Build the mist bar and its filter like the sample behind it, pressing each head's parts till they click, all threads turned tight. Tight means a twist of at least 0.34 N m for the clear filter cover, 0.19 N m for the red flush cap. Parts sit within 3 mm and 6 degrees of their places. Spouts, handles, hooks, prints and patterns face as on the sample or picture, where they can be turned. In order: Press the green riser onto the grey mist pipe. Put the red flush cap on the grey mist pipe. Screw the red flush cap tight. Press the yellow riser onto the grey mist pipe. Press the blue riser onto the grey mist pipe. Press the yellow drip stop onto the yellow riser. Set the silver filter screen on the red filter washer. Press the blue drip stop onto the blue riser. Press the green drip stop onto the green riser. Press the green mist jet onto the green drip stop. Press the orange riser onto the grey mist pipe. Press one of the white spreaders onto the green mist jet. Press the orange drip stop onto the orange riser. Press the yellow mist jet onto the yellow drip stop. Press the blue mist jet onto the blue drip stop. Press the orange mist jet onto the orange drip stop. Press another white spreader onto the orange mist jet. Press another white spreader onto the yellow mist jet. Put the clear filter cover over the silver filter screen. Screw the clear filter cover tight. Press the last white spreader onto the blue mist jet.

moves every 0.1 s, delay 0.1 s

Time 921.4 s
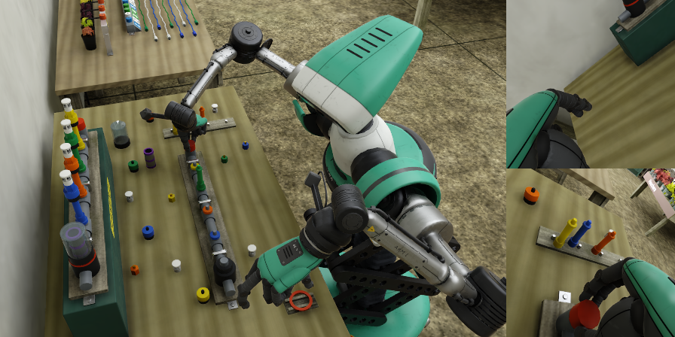C542 R453733537499600505517495598026t514524624i525564626m507566626r490543556l478542551e496670577 L509684371501600499597500524096t515512623i524395624m506394625r490460566l479461559e599686365

hold
Rt503522494i498488496m499489495
R500498499499498500500t501507499i499496499m500496499e503494500
Rt500499500i500501500m500501500e503492498
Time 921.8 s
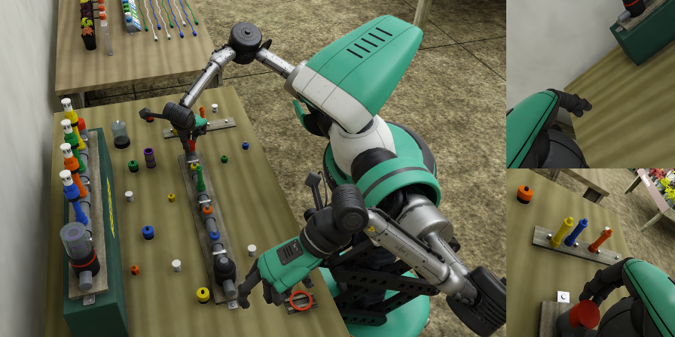C542 R453733537499600505519495598027t514524624i525564626m506566626r490543556l478542551e496671576 L510684371501600499597500524096t515512623i524395624m506394625r490460566l479461559e599686365

R500498499500494500500t500499500i500501500
R500498499500477500500t500498500i500501500m500501500e508495509
R500499500500459500500t500498500i500501500m500502500
R500499501500450500500t500495500i499506499m500506499r500499501l500499501
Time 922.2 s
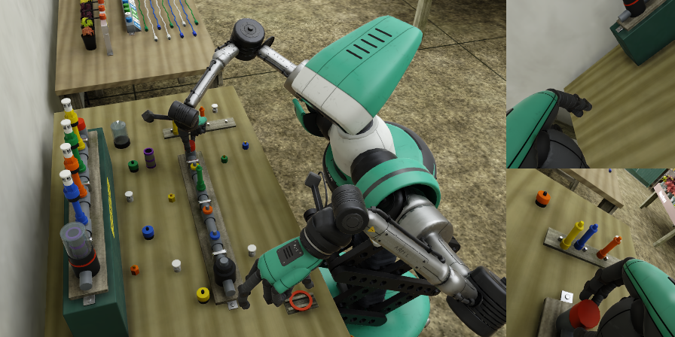C542 R453733537499600505497495600032t514522624i525567626m506569626r490543556l478542551e497668577 L510684371501600499597500524096t515512623i524395624m506394625r490460566l479461559e600686365

R500500501500449500500t501495500i499510499m500508499r500497503l501498503
R500500501500449500500t501498500i499508499m500506499r500498506l501498505e525530545
R500500500499448500500i499504500m500502500r500499504e529544547
R500500502500448500500r500500503
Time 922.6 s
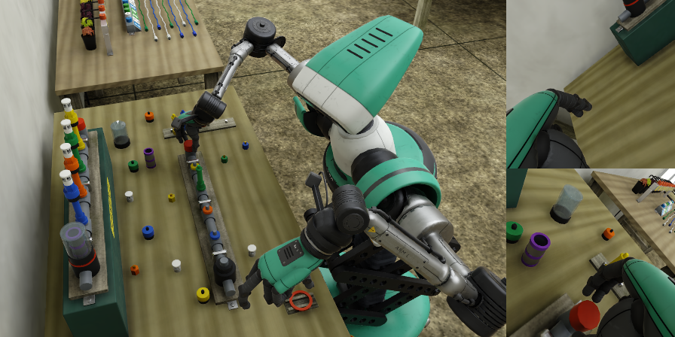C542 R453733536496600502430496571044t515517624i524576625m506576625r490540560l479539555e507674592 L510684371501600500597500524096t515512623i524395624m506394625r490460566l479461559e599686365

R500500502500448500500i500499500r500500502l500500502
R500500501500449500500
R500500500499449500500r500500502l500500502
R500500501499448500500r500500502l500500502
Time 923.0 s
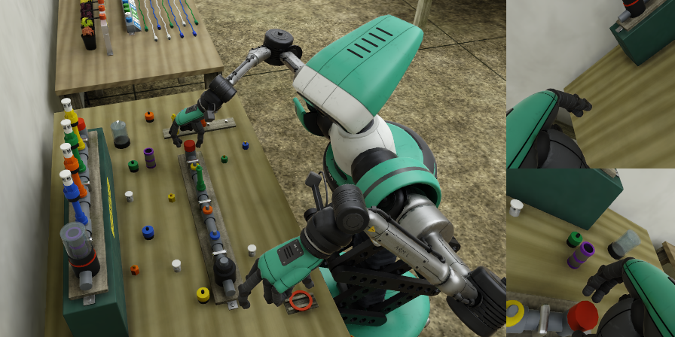C542 R453733536497600499400497495042t515518624i524575625m506575626r490540563l478539557e526694610 L510684371501600499597500524096t515512623i524395624m506394625r490460566l479461559e599686365

R500500501499448500500r500500502
R500500501499448500500r500500502l500500502
R500500500499448499500r500500502
R499500500499448499500
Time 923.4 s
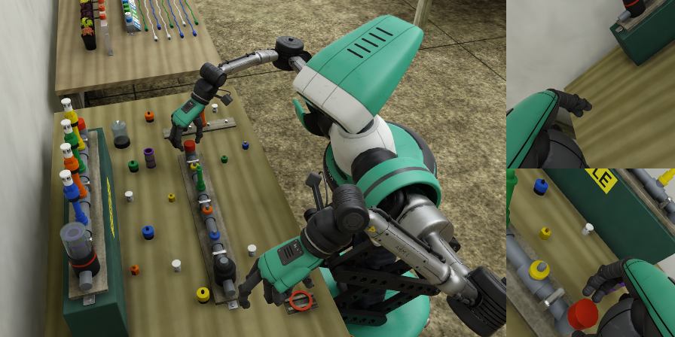C542 R453733536498600497424497435042t515518624i524575625m506575626r490540565l478539559e532698612 L510684371501600499597500524096t515512623i524395624m506394625r490460566l479461559e599686365

R499499499499448499500l501500500
R500499499499448499500
R501499499499448499500e465479480
R501500499499448500500
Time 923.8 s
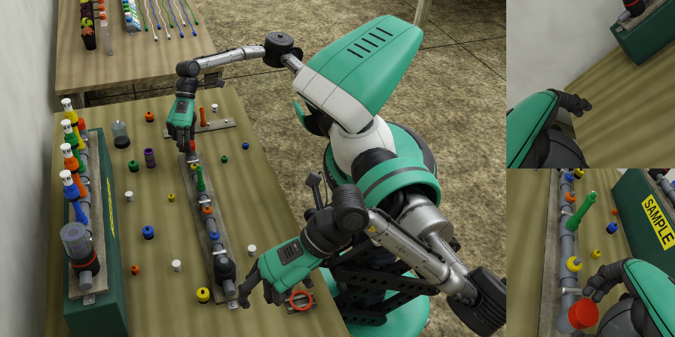C542 R453733536502600497488497401042t515518624i524575625m506575626r490540566l479539560e523693608 L510684371501600499597500524096t515512623i524395624m506394625r490460566l479461559e599686365

R500500499499448500500e461481471
R500501499500448500500
R500499499500448500500e462486464
R501500499501448500500
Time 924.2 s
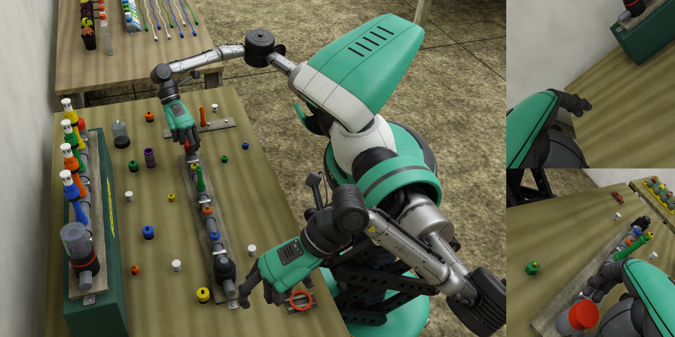C542 R453733536505600498566495425042t515518624i524575625m506575626r490540566l479539560e503684593 L510684371501600499597500524096t515512623i524395624m506394625r490460566l479461559e599686365

R501500500501448500500e473490464
R501499500501448500500e477490465
R500499500501451500500e483487469
R500500500501469500500
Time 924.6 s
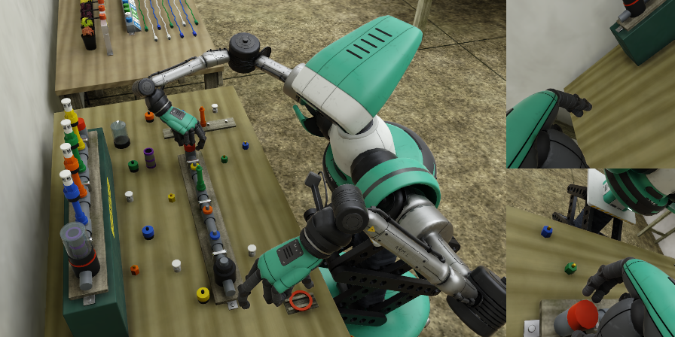C542 R454733536505600501599495489042t515518624i524575625m506575626r490540566l479539560e494681579 L510684371501600499597500524096t515512623i524395624m506394625r490460566l479461559e600686365

R500499501501488500500
hold
R500500501
Rt500503500i500498500m500497500
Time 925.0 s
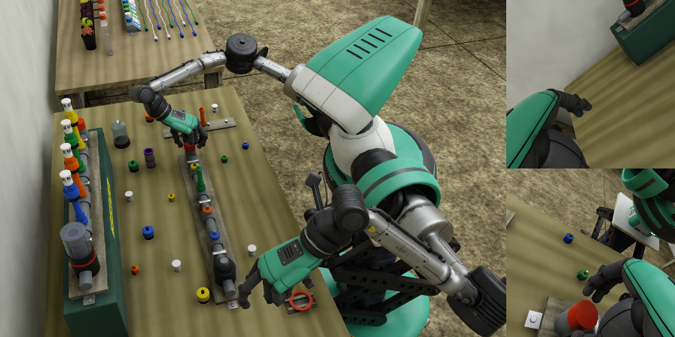C542 R454733537505600502600495499042t515518624i524575625m506575626r490540566l479539560e493680577 L510684371501600499597500524096t515512623i524395624m506394625r490460566l479461559e600686365

Rt500505500i500496500m500494500
R500501500500501501500i500496500
Rt500504500i500496500m500494500
R500500500500501500500t500499500i500496500m500494500
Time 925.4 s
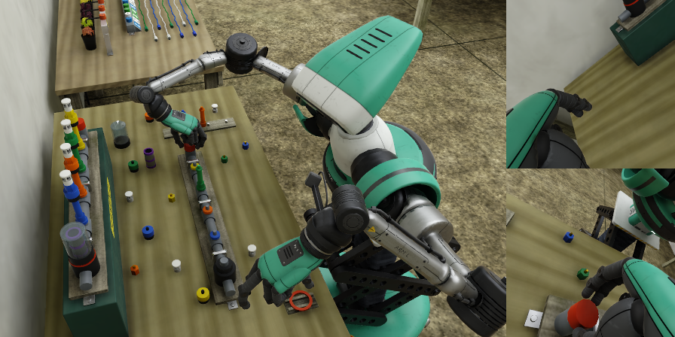C542 R453733536504600503600496498033t515522624i524571625m506569626r490540566l479539560e493680578 L510684371501600499597500524096t515512623i524395624m506394625r490460566l479461559e600686365

R500500500500501500500i500496500m500494500
R501501500500505500500i500496500m500497499
R500501501500522500500i500496500m500500499e506501512
R499501501500540500500i500496500
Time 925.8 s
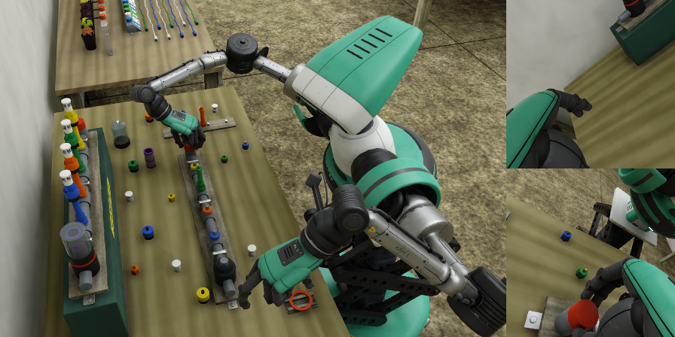C542 R454733536505600502600495492031t515520624i524567625m507566626r490540566l479539560e493680578 L510684371501600499597500524096t515512623i524395624m506394625r490460566l479461559e600686365

R499500501500550500500t501505499i499499499m500497499e521504529
R500500500500552500500t501516497i499494498m499491497r500500498l500500498
R499499500499552500500t502526493i498489496m499486495r500500497
R499499501499552501500t502528491i498486496m499486494l501500497
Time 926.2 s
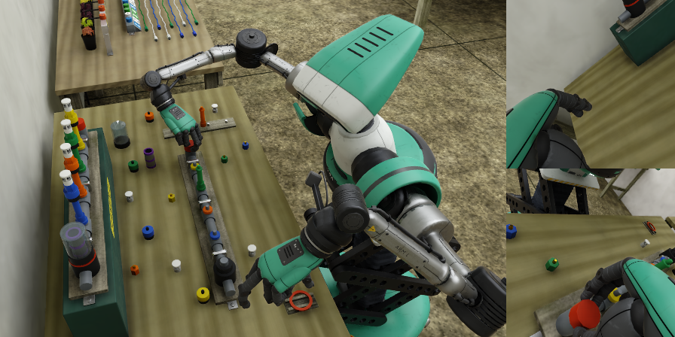C542 R454734536505600500571496429028t515523624i524566625m506565625r490540565l479539559e501682589 L510684371500600499597500524096t515512623i524395624m506394625r490460566l479461559e599686365

R499499501500552501500m500486494r500500497
R500499501500552501500t502526492i498486496r500500497l501500497
R500499501499552501500
R500499501499552500500r500500497l500500498
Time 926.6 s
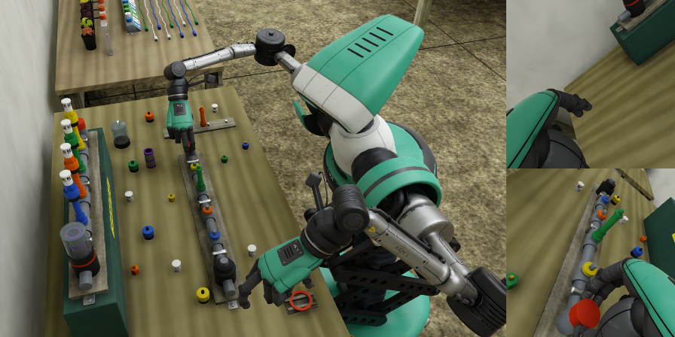C542 R453734536503600497504497400026t515524624i524566625m507565625r490540561l479539556e516688604 L510684371501600499597500524096t515512623i524395624m506394625r490460566l479461559e599686365

R500499502500552500500r500500497l500500498
R500499501500551500500
R500499501500551501500r500501497l500501498
R500499501500552501500
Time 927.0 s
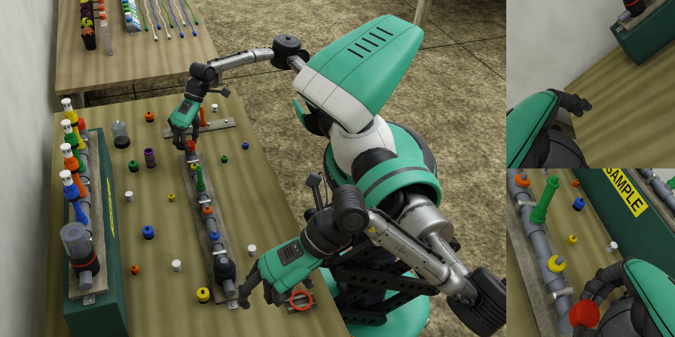C542 R453734536500600496435497424026t516524624i525566625m507565625r491540559l479539553e530697611 L510684371501600499597500524096t515512623i524395624m506394625r490460566l479461559e599686365

R500499501500552500500
R500499501500552500500t501526491r499501499l500501499
R500499500500553500500
R500499500500553501500e463472481 Le500500501
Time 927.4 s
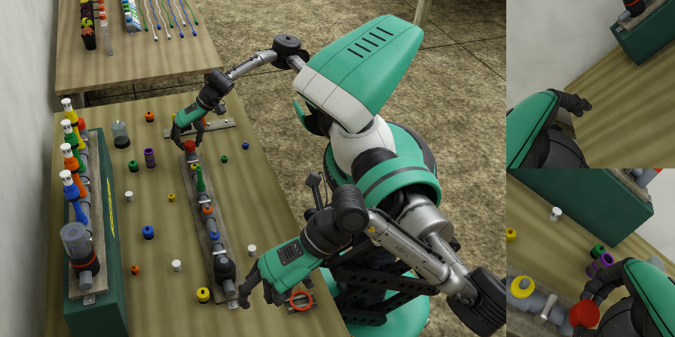C542 R453734536497600498400497498026t515524624i525566625m507565625r490541557l479541552e526695610 L510684371501600499597500524096t515512623i524395624m506394625r490460566l479461559e599686365

R499499500501552500500r500502499l500501499
R500498501501552500500
R500499500500552500500e459468461
R500499500500552500500
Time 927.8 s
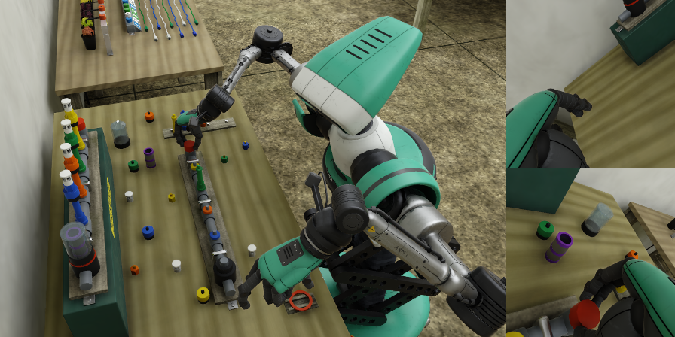C542 R453734537496600501419496559026t514524624i524565625m507565625r490543556l478542551e513685601 L510684371501600499597500524096t515512623i524395624m506394625r490460566l479461559e600686365

R500498499500552500500e467478458
R500499499500552499500e474476458
R501499499500552499500e480477460
R501498499500549499500t504527491i497488496e486480465
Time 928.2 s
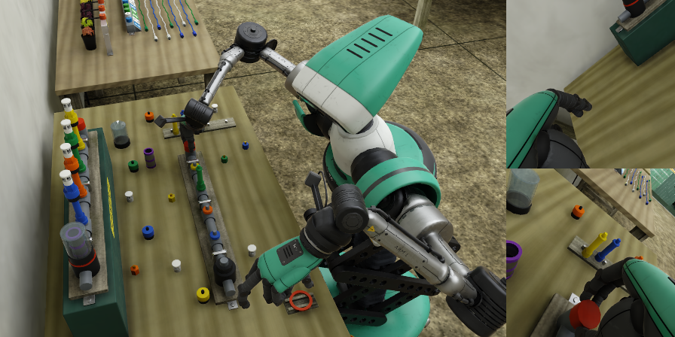C542 R453734537497600504480496598026t513524624i524565625m507565625r490543556l478542551e500675585 L510684371501600499597500524096t515512623i524395624m506394625r490460566l479461559e599686365

R500498499500532499500
R500498499500513500500
hold
hold
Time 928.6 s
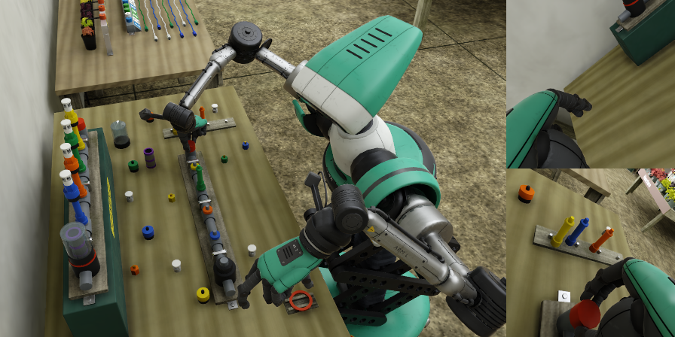C542 R453734537499600506519495598026t514524624i524565625m507565625r490543556l478542551e496670576 L510684371501600499597500524096t515512623i524395624m506394625r490460566l479461559e599686365

Rt503518496i499491498m499490497
R500498499500499500500t501506499i500497499m500496499
R500497499500498500500t500499500i500501500m500501500
R500498500500495500500t500499500
R500498500499479500500t499498500i499501500m500501500
